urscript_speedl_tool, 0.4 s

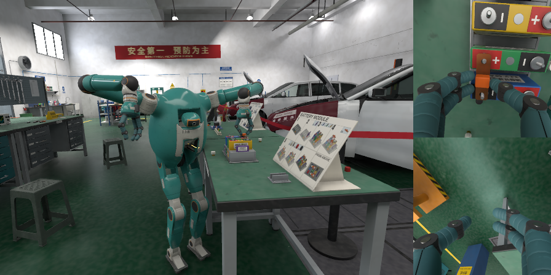R -327 173 941, 3 95 -32, 43 28 86, 31, tips 0 -25 146, 12 24 147, -12 24 147. L 223 242 1356, 1 100 0, -100 1 -9, 22, tips 0 20 145, 12 -19 146, -12 -19 146. Base. Camera 378, 0 19 98, 100 3 0

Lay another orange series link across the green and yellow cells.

speedl(in_tool([0.000, 0.000, 0.000, 0.00, 0.00, 0.00]), a=5) # right
rq_move(192) # right
set_thumb([0.000, 0.000, 0.000]) # right
set_index([0.000, 0.000, 0.000]) # right
set_middle([0.000, 0.000, 0.000]) # right
speedl(in_tool([0.009, -0.176, -0.034, 0.27, 0.28, -0.19]), a=5) # left
rq_move(198) # left
set_thumb([0.000, 0.007, 0.000]) # left
set_index([0.000, -0.005, 0.000]) # left
set_middle([0.000, -0.007, 0.000]) # left
set_base([0.000, 0.000, 0.000])
